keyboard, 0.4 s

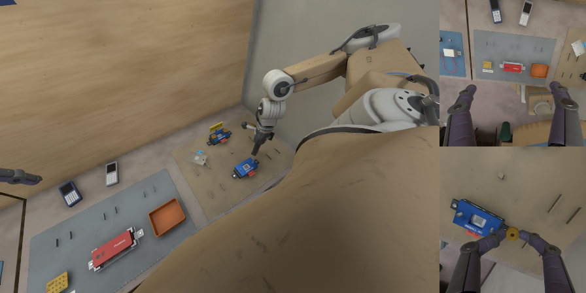R 164 540 363, 0 100 1, 49 -1 87, 19, tips 0 -18 145, 0 17 145. L -377 233 48, 0 100 0, 74 0 67, 126, tips 0 75 146, 0 -74 147. Base. Head -42 54. Camera 606, 0 82 58, 100 0 0

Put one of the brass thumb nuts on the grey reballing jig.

R> a14 f3 s36 q22 x15
